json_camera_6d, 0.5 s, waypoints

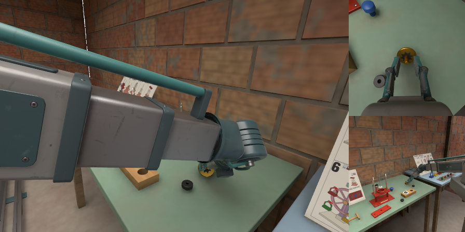R 109 156 540, -11 46 88, 99 1 12, 34. Base. Camera 353, 5 -95 -30
{"arm": {"position": [0.109, 0.156, 0.540], "rotation": [-0.045, -0.889, 0.456, 0.993, 0.012, 0.122], "gripper": 0.034}, "base": [0.000, 0.000, 0.000]}

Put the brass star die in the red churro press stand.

{"arm": {"position": [0.108, 0.163, 0.551], "rotation": [-0.044, -0.889, 0.456, 0.993, 0.012, 0.121], "gripper": 0.034}, "base": [0.000, 0.000, 0.000]}
